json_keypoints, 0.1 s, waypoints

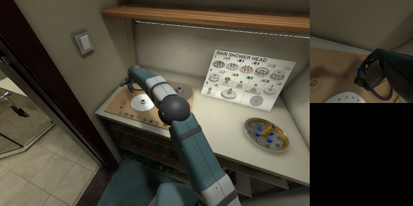R 616 520 34, 1 1 -100, 75 67 2, 5, tips 18 32 106, 18 60 108, 6 44 68. Base. Camera 19 193 581, 68 17 -72, 24 -97 0
{"arm": {"points": [614.8, 518.1, 154.3, 607.1, 511.3, 34.1, 625.6, 527.9, 34.5], "thumb": [17.8, 31.9, 105.8], "index": [18.1, 59.6, 107.7], "middle": [6.5, 43.9, 67.7]}, "base": [0.0, 0.0, 0.000]}

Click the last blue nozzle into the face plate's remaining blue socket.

{"arm": {"points": [605.9, 445.6, 168.5, 598.8, 439.4, 48.3, 615.9, 454.8, 48.7], "thumb": [17.9, 33.3, 105.8], "index": [18.2, 57.5, 106.7], "middle": [6.4, 43.9, 68.3]}}
